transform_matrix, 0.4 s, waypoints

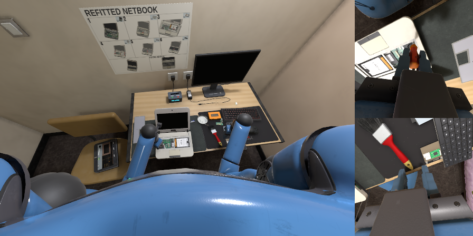R 358 -364 855, -1 1 -100, -18 -98 -1, 32. L 332 109 865, 0 0 -100, 58 82 0, 20. Base. Head -5 60. Camera 96 -5 1614, 49 -4 -87, -8 -100 0
right matrix: 0.983 -0.184 -0.005 0.358 -0.184 -0.983 0.007 -0.364 -0.007 -0.006 -1.000 0.855; gripper: 0.032
left matrix: -0.816 0.579 -0.001 0.332 0.579 0.816 0.001 0.109 0.001 0.000 -1.000 0.865; gripper: 0.020
base: 0.000 0.000 0.000
head: -0.081 1.051

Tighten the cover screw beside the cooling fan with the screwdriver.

left matrix: -0.814 0.580 -0.001 0.332 0.580 0.814 0.001 0.109 0.001 0.000 -1.000 0.859; gripper: 0.000
